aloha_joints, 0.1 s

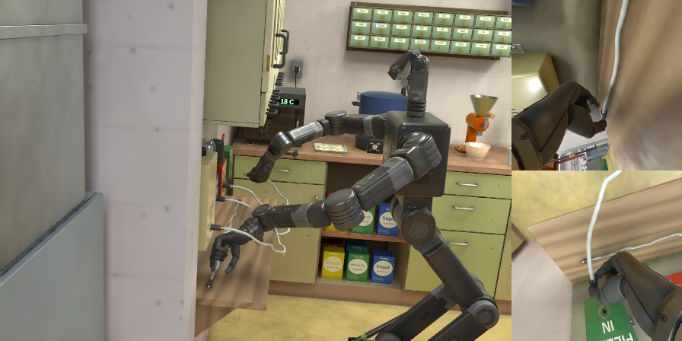R joints 81 54 -94 96 47 -68 -68, 571 -382 142, 64 -67 -36, 0 47 -88, 4, tips 16 34 124, 16 61 126, 7 45 62, -10 43 56, -22 42 51. L joints 60 35 -83 73 3 -72 40, 615 352 36, 11 76 -64, -99 10 -5, 16, tips 15 -25 125, 15 -69 125, 6 -43 74, -10 -41 66, -21 -40 60. Torso joints 297. Base. Camera 458 2012 794, 4 -97 -25, -100 -6 6
[1.055, 0.609, -1.455, 1.276, 0.057, -1.251, 0.704, 0.17, 0.015, -0.025, 0.125, 0.015, -0.069, 0.125, 0.006, -0.043, 0.074, -0.010, -0.041, 0.066, -0.021, -0.040, 0.060, 1.414, 0.946, -1.635, 1.673, 0.816, -1.190, -1.191, 0.04, 0.016, 0.034, 0.124, 0.016, 0.061, 0.126, 0.007, 0.045, 0.062, -0.010, 0.043, 0.056, -0.022, 0.042, 0.051, 0.297, 0.000, 0.000, 0.000]

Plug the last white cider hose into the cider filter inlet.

[1.052, 0.564, -1.426, 1.141, 0.043, -1.188, 0.754, 0.17, 0.015, -0.025, 0.125, 0.015, -0.069, 0.125, 0.006, -0.043, 0.074, -0.010, -0.040, 0.065, -0.021, -0.040, 0.060, 1.414, 0.946, -1.635, 1.673, 0.818, -1.191, -1.193, 0.00, 0.016, 0.047, 0.120, 0.018, 0.046, 0.121, 0.007, 0.045, 0.062, -0.011, 0.044, 0.055, -0.022, 0.042, 0.051, 0.297, 0.000, 0.000, 0.000]
